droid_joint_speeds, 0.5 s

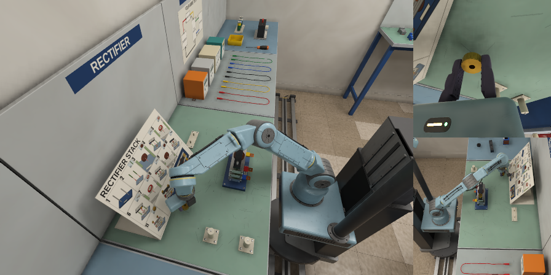R joints -8 46 46 65 -61 97 -120, 594 299 918, 0 -1 -100, -65 -76 1, 29. Torso joints 359. Base. Camera 414 634 1684, 18 -66 -73, -97 -24 -3

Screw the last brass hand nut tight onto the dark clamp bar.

[0.33, -0.34, 0.17, 0.22, 0.08, 0.16, -0.34, 1.00, -0.001, 0.000, 0.000, 0.000]
